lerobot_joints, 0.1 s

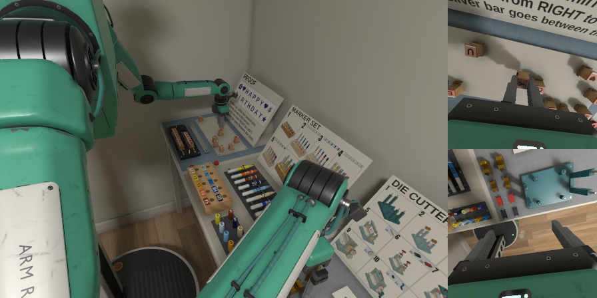R joints -4 60 -5 123 60 -98 31, 405 -424 267, 0 0 -100, 0 -100 0, 110. L joints 21 28 -7 64 29 -84 -1, 578 488 48, 0 1 -100, 9 -100 -1, 19. Torso joints 880. Base. Camera 187 -626 740, 28 76 -59, 94 -34 1
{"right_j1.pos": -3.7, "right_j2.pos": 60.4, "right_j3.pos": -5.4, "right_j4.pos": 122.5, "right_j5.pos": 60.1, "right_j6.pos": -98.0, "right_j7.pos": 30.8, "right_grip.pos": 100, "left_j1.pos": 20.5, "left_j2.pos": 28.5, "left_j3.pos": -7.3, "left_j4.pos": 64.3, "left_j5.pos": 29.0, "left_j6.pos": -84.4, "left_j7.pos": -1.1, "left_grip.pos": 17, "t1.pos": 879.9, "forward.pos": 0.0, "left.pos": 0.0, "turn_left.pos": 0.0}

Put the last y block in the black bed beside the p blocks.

{"right_j1.pos": -3.7, "right_j2.pos": 60.4, "right_j3.pos": -5.4, "right_j4.pos": 122.5, "right_j5.pos": 60.1, "right_j6.pos": -98.0, "right_j7.pos": 30.8, "right_grip.pos": 100, "left_j1.pos": 19.3, "left_j2.pos": 29.8, "left_j3.pos": -7.1, "left_j4.pos": 68.6, "left_j5.pos": 30.1, "left_j6.pos": -87.3, "left_j7.pos": -1.8, "left_grip.pos": 0, "t1.pos": 879.8, "forward.pos": 0.0, "left.pos": 0.0, "turn_left.pos": 0.0}
